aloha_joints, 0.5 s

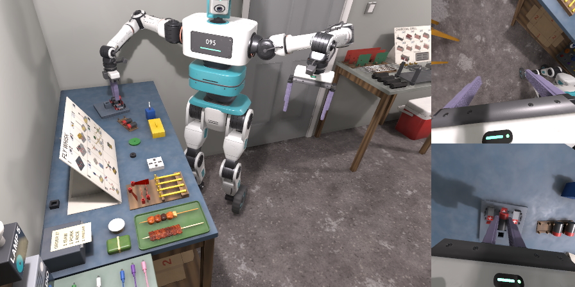R joints 91 118 -112 116 -100 72 -147, 200 -544 70, -1 0 -100, 55 83 0, 25. L joints 6 109 6 104 111 -97 16, 350 472 325, 0 0 -100, 0 -100 0, 128. Torso joints 393. Base. Camera 1355 487 871, -75 -27 -60, -37 93 5
[0.107, 1.901, 0.103, 1.822, 1.945, -1.687, 0.274, 1.00, 1.582, 2.064, -1.951, 2.026, -1.743, 1.249, -2.563, 0.19, 0.393, 0.000, 0.000, 0.000]

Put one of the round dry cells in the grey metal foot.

[0.107, 1.901, 0.103, 1.822, 1.945, -1.687, 0.274, 1.00, 1.566, 2.023, -2.021, 1.990, -1.755, 1.168, -2.550, 0.00, 0.393, 0.000, 0.000, 0.000]
